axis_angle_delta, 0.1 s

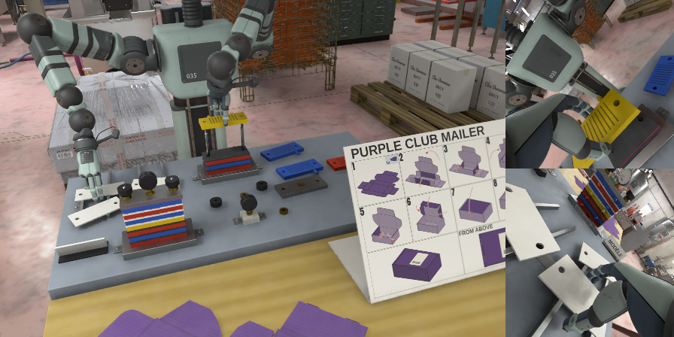R 419 -374 19, 0 0 -100, 100 -1 0, 72, tips 12 -4 104, 20 82 105, 5 81 105, -8 34 55. L 420 1 182, 0 -1 -100, 100 -1 0, 52, tips 12 -6 104, 19 -71 106, 5 -71 105, -8 -37 46. Base. Camera 1526 -210 648, -84 22 -49, 28 96 -4

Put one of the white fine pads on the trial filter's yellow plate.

right position: 0.0 0.0 0.0; gripper: 7.2; thumb: 0.0 0.2 0.0; index: 0.0 0.0 0.0; middle: 0.0 -0.1 0.0; ring: 0.0 0.0 0.0
left position: 0.0 0.0 -0.2; gripper: 3.7; thumb: 0.0 -1.7 -0.2; index: 0.0 0.8 -0.1; middle: 0.1 0.9 -0.2; ring: 0.0 0.0 0.0
base: 0.0 0.0 0.0
